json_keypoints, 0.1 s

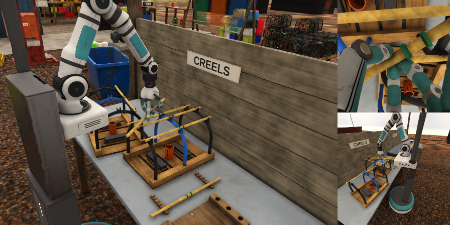R 466 -27 335, 0 -3 -100, -44 90 -3, 9, tips 0 -14 146, 90 -29 145, 7 9 146, -7 9 146, -90 -29 145. Base. Camera -328 -1001 967, 62 64 -45, 73 -68 3
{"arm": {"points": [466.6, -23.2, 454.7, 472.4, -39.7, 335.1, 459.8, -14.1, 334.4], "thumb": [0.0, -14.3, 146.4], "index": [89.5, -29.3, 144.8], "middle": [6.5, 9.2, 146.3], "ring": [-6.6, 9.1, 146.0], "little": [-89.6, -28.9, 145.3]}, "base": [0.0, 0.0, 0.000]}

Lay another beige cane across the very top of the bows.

{"arm": {"points": [467.1, 28.4, 454.9, 471.3, 17.4, 335.1, 460.8, 34.4, 334.8], "thumb": [0.0, 5.2, 134.1], "index": [89.2, -29.3, 144.9], "middle": [-0.6, -5.7, 136.3], "ring": [-0.4, -4.6, 137.7], "little": [-89.5, -28.8, 145.4]}, "base": [0.0, -0.1, 0.000]}
